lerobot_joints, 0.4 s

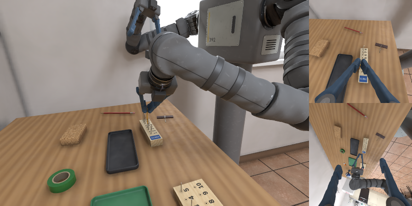R joints 66 34 -32 135 -149 141 -66, 413 -96 1141, 32 42 -85, -93 -4 -37, 124. L joints 37 28 -32 102 -135 110 -96, 501 61 919, -5 -67 -74, -96 25 -16, 1. Camera 729 560 1128, -43 -84 -33, -88 47 -5
{"right_j1.pos": 66.1, "right_j2.pos": 34.2, "right_j3.pos": -32.1, "right_j4.pos": 134.8, "right_j5.pos": -149.3, "right_j6.pos": 140.7, "right_j7.pos": -66.5, "right_grip.pos": 100, "left_j1.pos": 37.4, "left_j2.pos": 28.5, "left_j3.pos": -31.9, "left_j4.pos": 102.3, "left_j5.pos": -135.2, "left_j6.pos": 109.7, "left_j7.pos": -96.2, "left_grip.pos": 1}

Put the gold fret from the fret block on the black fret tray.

{"right_j1.pos": 66.0, "right_j2.pos": 34.2, "right_j3.pos": -32.1, "right_j4.pos": 134.8, "right_j5.pos": -149.3, "right_j6.pos": 140.7, "right_j7.pos": -66.5, "right_grip.pos": 100, "left_j1.pos": 60.6, "left_j2.pos": 26.2, "left_j3.pos": -57.6, "left_j4.pos": 92.8, "left_j5.pos": -147.9, "left_j6.pos": 116.0, "left_j7.pos": -90.3, "left_grip.pos": 0}
